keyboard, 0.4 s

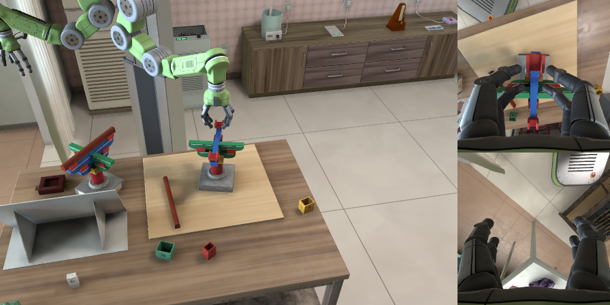R -963 921 1715, 0 100 0, 80 0 -60, 126, tips 18 -74 147, 18 74 147, -18 74 147, -18 -74 147. L -40 916 1276, 1 100 0, 100 -1 -9, 39, tips 18 28 147, 18 -28 147, -18 -23 146, -18 24 146. Base. Camera 1937, 0 64 77, 100 0 0

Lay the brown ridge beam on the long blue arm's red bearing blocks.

L> a50 r1 s56 q6 z8 thumb 0 1 0 middle 0 -2 1 ring 0 2 0
